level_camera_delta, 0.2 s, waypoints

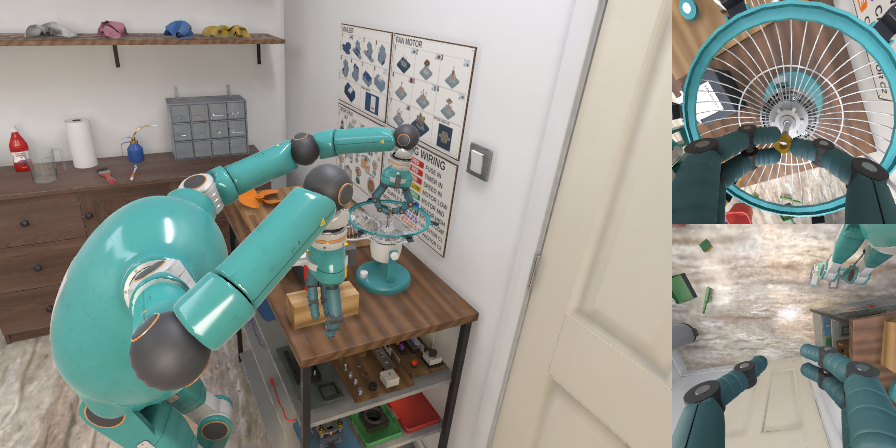R -1 490 631, 1 100 0, -29 0 96, 36, tips 0 -27 145, 12 26 147, -12 26 146. L 177 586 1264, -12 99 2, 99 12 -7, 8, tips 0 14 129, 12 -11 131, -12 -10 131. Base. Camera 821, 1 44 90, 100 -3 0

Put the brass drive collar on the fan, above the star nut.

R500500500t500500500i500500499m500500500 L501502501500500500492t500497499i500502499m500502499 B500500500
